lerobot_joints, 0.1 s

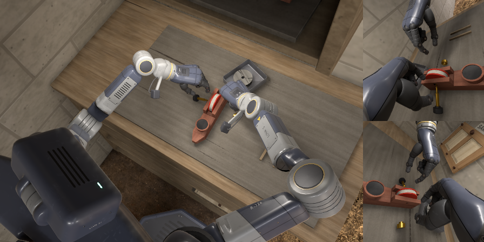R joints 26 104 -121 81 -28 18 121, 567 -5 133, 18 16 -97, 35 91 21, 15, tips 15 26 124, 15 69 125, 6 43 73, -10 40 65, -21 39 59. L joints 42 47 -55 85 71 -69 -38, 561 114 111, 14 -22 -97, -52 81 -26, 23, tips 15 -20 124, 15 -73 125, 7 -44 74, -10 -40 66, -22 -39 59. Torso joints 576. Base. Camera 96 -312 1165, 28 35 -89, 56 -82 -14
{"right_j1.pos": 25.7, "right_j2.pos": 103.6, "right_j3.pos": -121.1, "right_j4.pos": 81.1, "right_j5.pos": -28.1, "right_j6.pos": 18.5, "right_j7.pos": 121.2, "right_grip.pos": 16, "right_thumb_x.pos": 15.2, "right_thumb_y.pos": 25.7, "right_thumb_z.pos": 124.0, "right_index_x.pos": 15.5, "right_index_y.pos": 68.7, "right_index_z.pos": 125.0, "right_middle_x.pos": 6.3, "right_middle_y.pos": 43.4, "right_middle_z.pos": 73.3, "right_ring_x.pos": -9.9, "right_ring_y.pos": 40.2, "right_ring_z.pos": 65.4, "right_little_x.pos": -21.0, "right_little_y.pos": 38.9, "right_little_z.pos": 59.1, "left_j1.pos": 41.7, "left_j2.pos": 46.9, "left_j3.pos": -55.2, "left_j4.pos": 85.0, "left_j5.pos": 71.1, "left_j6.pos": -68.7, "left_j7.pos": -38.1, "left_grip.pos": 24, "left_thumb_x.pos": 14.7, "left_thumb_y.pos": -20.3, "left_thumb_z.pos": 124.3, "left_index_x.pos": 15.0, "left_index_y.pos": -73.1, "left_index_z.pos": 125.5, "left_middle_x.pos": 6.6, "left_middle_y.pos": -43.5, "left_middle_z.pos": 74.1, "left_ring_x.pos": -9.9, "left_ring_y.pos": -40.2, "left_ring_z.pos": 65.8, "left_little_x.pos": -21.6, "left_little_y.pos": -39.0, "left_little_z.pos": 59.3, "t1.pos": 575.6, "forward.pos": 0.0, "left.pos": 0.0, "turn_left.pos": 0.0}

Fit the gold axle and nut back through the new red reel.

{"right_j1.pos": 17.8, "right_j2.pos": 104.9, "right_j3.pos": -123.8, "right_j4.pos": 79.5, "right_j5.pos": -33.0, "right_j6.pos": 17.2, "right_j7.pos": 116.9, "right_grip.pos": 8, "right_thumb_x.pos": 16.2, "right_thumb_y.pos": 33.7, "right_thumb_z.pos": 122.0, "right_index_x.pos": 16.5, "right_index_y.pos": 60.7, "right_index_z.pos": 123.0, "right_middle_x.pos": 6.3, "right_middle_y.pos": 43.4, "right_middle_z.pos": 71.4, "right_ring_x.pos": -9.9, "right_ring_y.pos": 40.2, "right_ring_z.pos": 63.4, "right_little_x.pos": -21.0, "right_little_y.pos": 38.9, "right_little_z.pos": 58.1, "left_j1.pos": 44.1, "left_j2.pos": 43.2, "left_j3.pos": -52.7, "left_j4.pos": 83.8, "left_j5.pos": 71.3, "left_j6.pos": -67.9, "left_j7.pos": -30.0, "left_grip.pos": 24, "left_thumb_x.pos": 14.8, "left_thumb_y.pos": -20.0, "left_thumb_z.pos": 124.3, "left_index_x.pos": 14.5, "left_index_y.pos": -72.9, "left_index_z.pos": 125.5, "left_middle_x.pos": 6.4, "left_middle_y.pos": -43.7, "left_middle_z.pos": 73.5, "left_ring_x.pos": -9.9, "left_ring_y.pos": -40.2, "left_ring_z.pos": 65.8, "left_little_x.pos": -21.6, "left_little_y.pos": -39.1, "left_little_z.pos": 59.5, "t1.pos": 575.6, "forward.pos": 0.1, "left.pos": 0.0, "turn_left.pos": 0.0}
